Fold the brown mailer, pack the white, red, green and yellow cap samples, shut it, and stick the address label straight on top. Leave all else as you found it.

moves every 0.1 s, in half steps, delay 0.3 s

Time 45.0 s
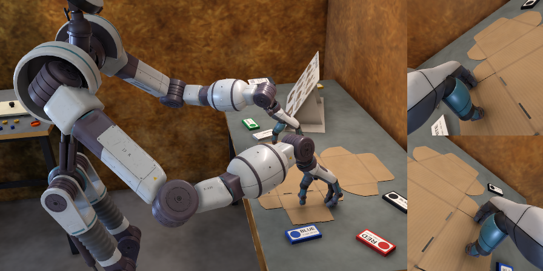C529 R581732546486599499598514510070t521513654i529604654m506603655e467680481 L571733647486599498402486489065t521484653i530399655m506399655e451686699

R429506494500506504500 L455504497500508504500
R428506493500506504500 L455504497502508504500
R429506494498508505500 L455504497501506502500
R429504494498508505500 L454504495499506503500i500501499
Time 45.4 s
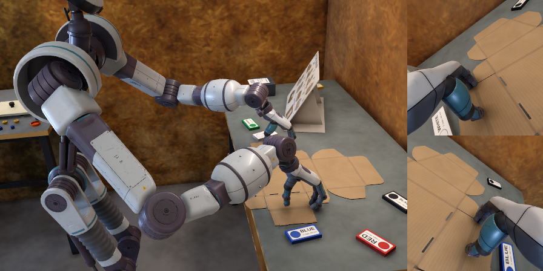C529 R567732545486599500599514505070t521513654i530603654m506603655e458684473 L562733647486599499401486495065t521484653i530399655m506399655e445687704

R427506495499506503500i500498501 L455504497499508503500
R434506494499506503500 L460504496499508503500
R443506494500506504500i499498501 L466504495501506502500
R460506496 L476504497501504502500i499500500
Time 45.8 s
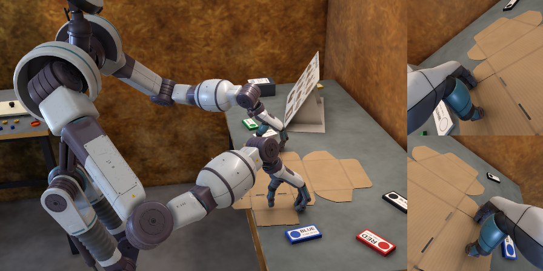C529 R554732544485599500599515500070t521513654i530603654m506603654e450687468 L554733646486599500401486499065t521484653i530400655m506399655e439687708

hold
R493506499 Li499500501
L501504502499500503500
Ri500499499 Li500500501
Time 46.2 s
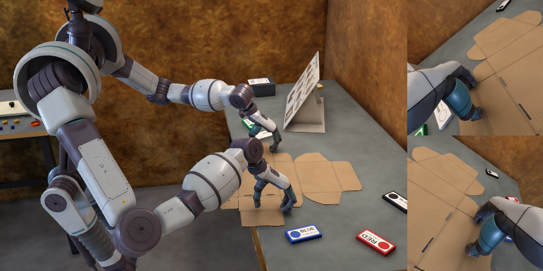C529 R543732544486599502599515496070t521513654i530603655m506603655e442689463 L547734645485599501401485503065t521484653i530400654m506399655e435687712

hold
R499502498 Li500499500
R506482494
R509462495498500501500 Li500499500
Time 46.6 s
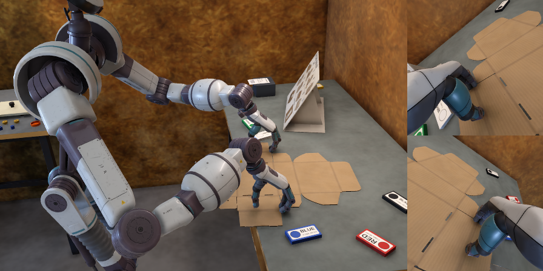C529 R542732544485599502599515497070t521513654i530603655m506603655e442689463 L546733645485599501401485504064t521484653i529400655m506399655e434687712

R489456522496498497500
R462472552493494495500i500501500
R454490563485486490500 Li500498500
R466500552479478486500e511500512
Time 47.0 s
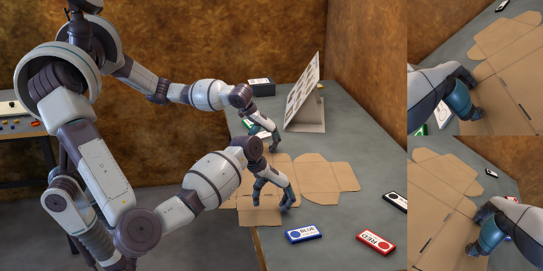C529 R543728543485599501599515496069t521513654i530602654m506603655e444688463 L546733645485599501401485504064t521484653i530400655m506399655e434687712

R478506543477472483500e513496507 Li500498500
R481506542476470481500
R479508543476472481500
R479506543476472481500 L501500502
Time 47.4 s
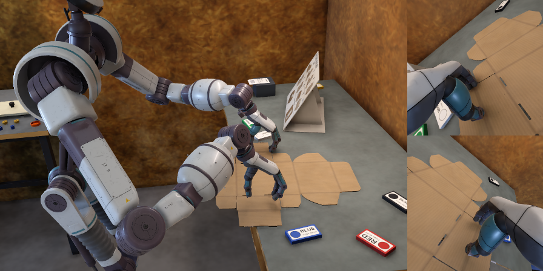C529 R536725553492599491600509504070t521513654i530603654m506603655e445689466 L546733645485599501401485504065t521484653i530400655m506399655e434687712

R479506543477472483500 L507482505
R479508541477470483500 L520458508i500498500
R478508539479470482500 L539434502i500499500
R477510537478472480500 L558426494499502503500i500501500
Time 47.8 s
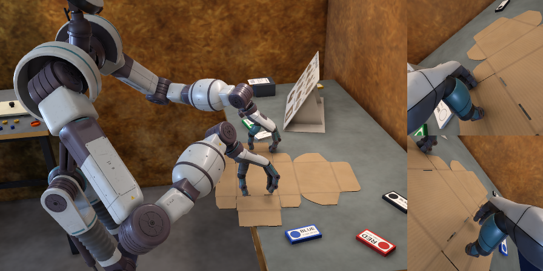C529 R533726560508596474597498523070t521513654i530603654m506603655e447689468 L546733645485599501401485504065t521484653i530400655m506399655e434687712

R477510537476472481500e509500509 L579434483499506507500
R479510538477472483500e512498510 L599444477498508513500
R480510540477472483500e510498511 L609458472496508518500
R479512538479472482500e507502510 L614464472496510518500
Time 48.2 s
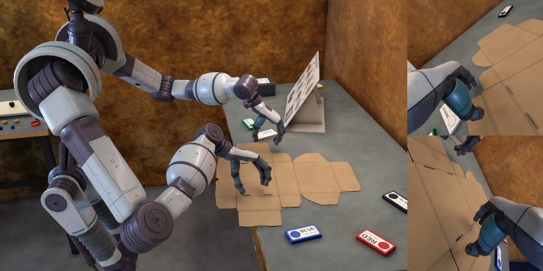C529 R529727568527589463590491542070t521513654i530603654m506603655e448690470 L553723646484599500401484504065t521484653i530398655m506399655e442684710

R482510534480474483500e506500508 L614466472496510518500
R483514527481478485500 L612468472496510518500
R489520517485486490500 L609468472498508517500
R491532509489494492500 L604472474497508515500
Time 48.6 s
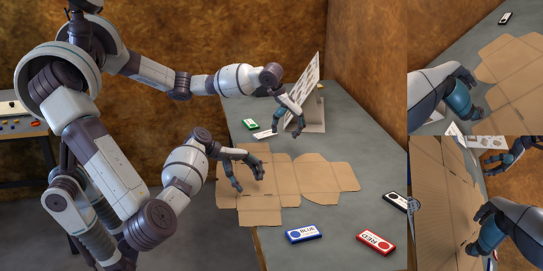C529 R526728576546577456579488561070t521513654i530603654m506603655e451690472 L573713640473596499404473511065t521484653i530399655m506399655e464676697

R494530501493498488500 L590492477498508513500
R494520501497500477500 L576514480498506510500
R493512499498500474500 L547544486500504504500
R491512500499500476500e488512502 L521562493
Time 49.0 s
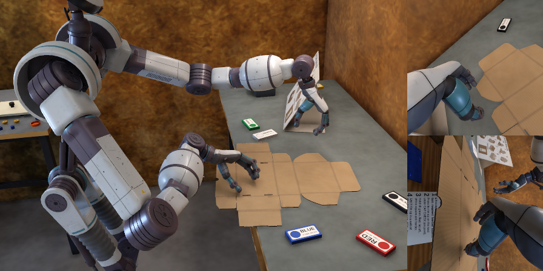C529 R524731579556568453571489570070t521513654i530603654m506603655e451691474 L594706635460591499410461518065t521484653i530399655m506399655e486661676

R497508499499500485500t504499500e495506498 L505568502
L502562504
Rt505498500 L503540501
Rt506498500
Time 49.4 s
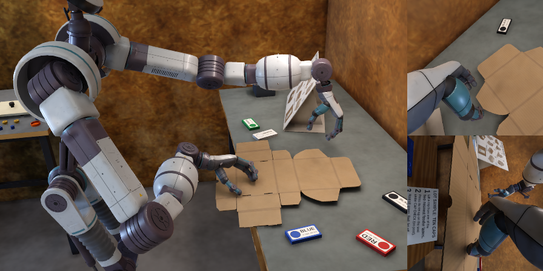C529 R523734580566558451569481570069t518514653i530603654m506603655e447694475 L604712631454589499413455522065t521484653i530399655m506399655e496650659

Rt507499500
Rt507499500 L500502500500500500500
Rt507499500
hold
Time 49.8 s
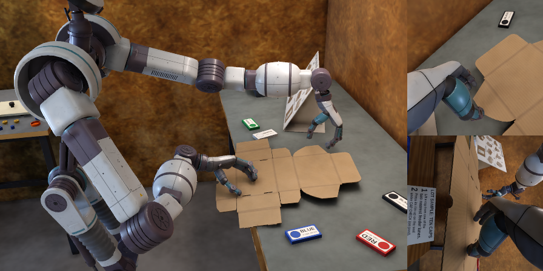C529 R523734580567555451568479570070t518513653i530603654m506603655e447694475 L605720631455589499413456521065t521484653i530399655m506399655e496652657

Rt508499500 L500504500
L500520500
Rt508499501i500500501 L497534499
Rt508499501 L489540497
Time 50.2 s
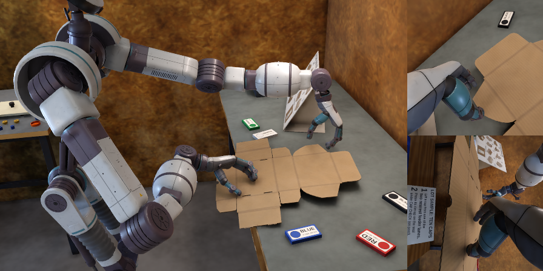C529 R523734580568555451568479570070t519513653i530603654m506603655e447694475 L605721631455589499413456521065t521484653i530399655m506399655e496652657

R500504500 L481530494
L467516493
Rt508499501 L457504491
L454498490
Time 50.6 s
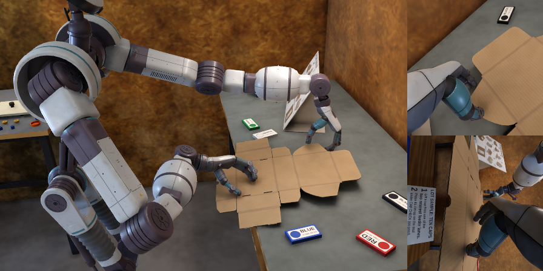C529 R523733580568555451568479571070t520513653i529603655m506603655e447694475 L603727631455589499413456521065t521484653i530399655m506399655e495654656

R502504499502500504500t509499500i501500499 L464498492e474526536
R504506498501500511500 L481498494
R506508499501502520500t503500500 L494494497
R508512498502502529500t500506500i501498500m500498500 L498476496
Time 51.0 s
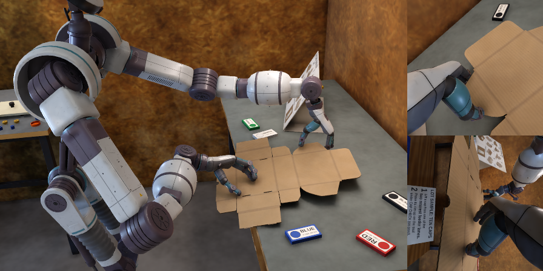C529 R523733580568555451568479571070t521512654i529603655m506603655e447694475 L595727629456590499412457521065t521484653i530399655m506399655e488664664

R510514497501502531500t499507500i501497501 L495452498500502500500i501502500
R509516495501502527500t501505500i502498501m500499500 L488434499499502498500
R507516496500502521500 L480434501498502496500i501502500
Rt503501500i502499500m500501500 L474436502498500496500i500502500
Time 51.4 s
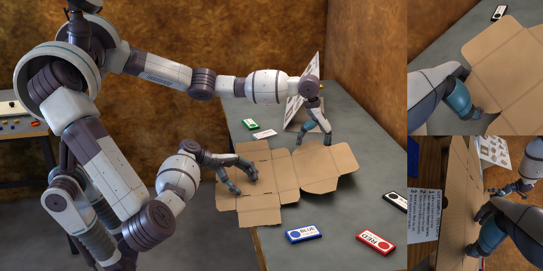C529 R524734580560564451570488570070t520512653i528603654m506602655e449693476 L593724629455589499412456521065t521484653i529398655m506399655e486665668

Rt503500500i503500500 L470438502499500494500
R503518494498500505500 L463438503499500494500
L452438503497500495500
Rt502499501 L438430503496500493500
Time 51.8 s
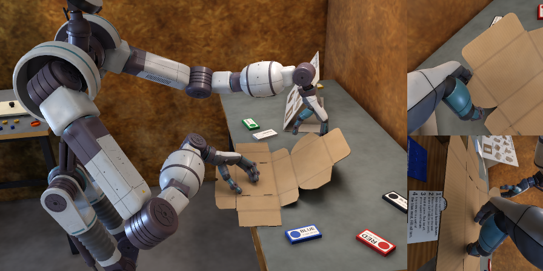C529 R524734580554569452571494570066t519515653i527602654m506602655e451692476 L589711629458591499411459521065t521484653i530399655m506399655e484665674

Rm500501500 L420432504496502488500e450516572
Ri503501501 L407438504496502488500
Rt503499500 L399448506496502488500i500502500
L395462506496502488500
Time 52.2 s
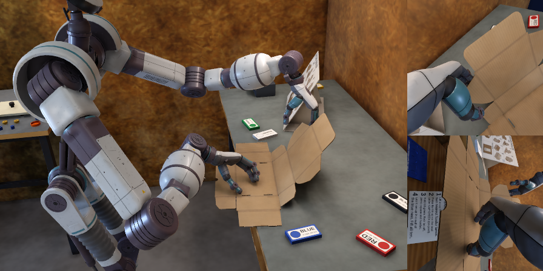C529 R524734580553570452571494570067t519515653i527601654m506602655e451692476 L578698629464593498409465522065t521484653i530399655m506399655e477668685

L390476506497502490500
L387488505495502491500
L387500505495502491500
L388516507494502489500
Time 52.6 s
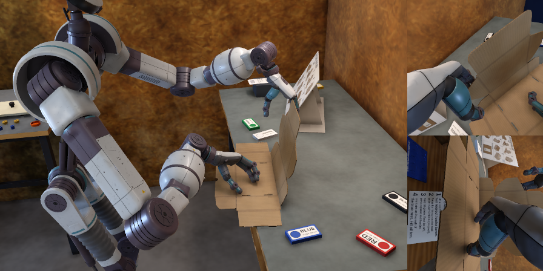C529 R524734580554570453571493570067t519514653i527601654m506603655e451692476 L558689631474597496406476524065t521484653i530399655m506399655e464673700

L391526508497502490500
L397536507497502490500i500503500
L410542505495502491500
L427548503496500493500
